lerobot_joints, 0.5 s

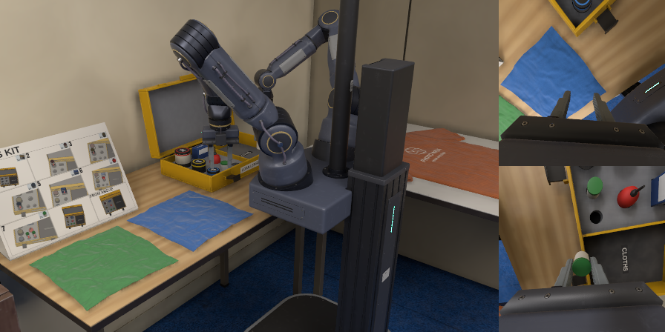R joints 28 40 44 119 -58 51 -31, 391 -153 128, 0 9 -100, 100 -7 0, 32. L joints 48 25 65 139 -56 53 16, 279 190 161, 0 0 -100, -69 -72 0, 43. Torso joints 529. Base. Camera -753 1290 778, 59 -71 -38, -77 -64 0
{"right_j1.pos": 28.2, "right_j2.pos": 39.6, "right_j3.pos": 43.7, "right_j4.pos": 118.8, "right_j5.pos": -58.2, "right_j6.pos": 50.7, "right_j7.pos": -31.0, "right_grip.pos": 29, "left_j1.pos": 48.4, "left_j2.pos": 24.7, "left_j3.pos": 65.3, "left_j4.pos": 139.4, "left_j5.pos": -56.2, "left_j6.pos": 53.0, "left_j7.pos": 16.3, "left_grip.pos": 39, "t1.pos": 529.1, "forward.pos": 0.0, "left.pos": 0.0, "turn_left.pos": 0.0}

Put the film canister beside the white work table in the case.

{"right_j1.pos": 14.7, "right_j2.pos": 51.5, "right_j3.pos": 41.9, "right_j4.pos": 105.9, "right_j5.pos": -60.6, "right_j6.pos": 55.7, "right_j7.pos": -23.6, "right_grip.pos": 27, "left_j1.pos": 48.4, "left_j2.pos": 24.6, "left_j3.pos": 65.3, "left_j4.pos": 139.4, "left_j5.pos": -56.1, "left_j6.pos": 53.0, "left_j7.pos": 16.3, "left_grip.pos": 39, "t1.pos": 529.2, "forward.pos": -0.1, "left.pos": 0.0, "turn_left.pos": 0.0}
